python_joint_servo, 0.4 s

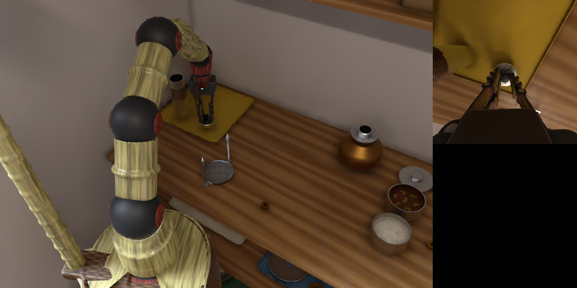R joints 2 30 29 75 1 46 -2, 688 -18 63, 0 1 -100, -1 -100 -1, 22. Torso joints 248. Base. Camera -483 -343 1141, 68 17 -72, 18 -98 -7
arm.servo_j([0.033, 0.526, 0.501, 1.312, 0.012, 0.799, -0.033])
arm.gripper.move(0.022)
torso.move(0.248)
base.move(0.000, 0.000, 0.000)

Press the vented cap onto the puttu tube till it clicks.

arm.servo_j([0.047, 0.439, 0.430, 1.309, 0.067, 0.960, -0.077])
arm.gripper.move(0.000)
